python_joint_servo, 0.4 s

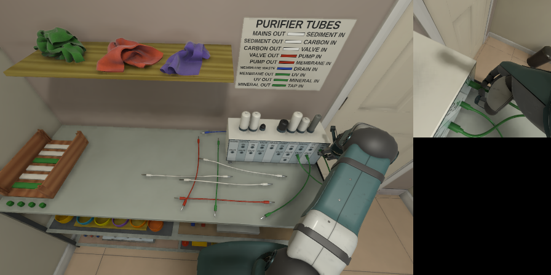R joints 39 63 72 24 65, 614 -397 925, 38 39 -84, -3 -90 -44, 0, tips 18 38 105, 19 54 107, 7 45 63. Torso joints 759. Base. Head 2 48. Camera 15 175 1710, 67 2 -74, 4 -100 0
arm.servo_j([0.674, 1.094, 1.253, 0.422, 1.126])
arm.gripper.move(0.000)
arm.move_thumb(0.018, 0.038, 0.105)
arm.move_index(0.019, 0.054, 0.107)
arm.move_middle(0.007, 0.045, 0.063)
torso.move(0.759)
base.move(0.000, 0.000, 0.000)
head.move(0.036, 0.839)

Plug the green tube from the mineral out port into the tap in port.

arm.servo_j([0.673, 1.083, 1.268, 0.408, 1.121])
arm.move_thumb(0.019, 0.046, 0.100)
arm.move_index(0.021, 0.047, 0.101)
arm.move_middle(0.007, 0.044, 0.067)
base.move(0.000, 0.000, 0.001)
